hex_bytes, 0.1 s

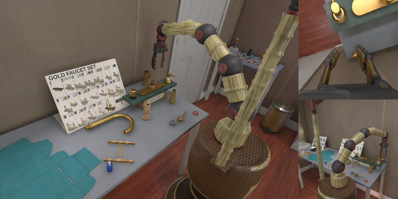R 128 629 1375, 0 100 1, -89 0 -46, 62. Base. Camera 818, 5 57 82, 100 -9 0

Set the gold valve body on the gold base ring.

7998B8829802801888883800800800
